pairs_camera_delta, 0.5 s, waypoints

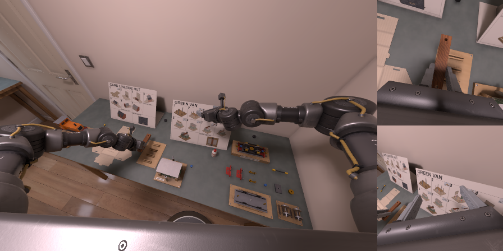R 100 -85 694, -33 -29 90, 92 -30 24, 94. L -306 122 834, 14 19 97, 96 21 -18, 27. Base. Camera 805, 0 -65 -76

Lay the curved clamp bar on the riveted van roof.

R: position x=+0 y=+0 z=+0 | L: position x=+137 y=+74 z=-135 rotation rx=-0.2 ry=+0.2 rz=+0.0 grip=-27 | base forward=+0 left=+0 turn_left=+0.0
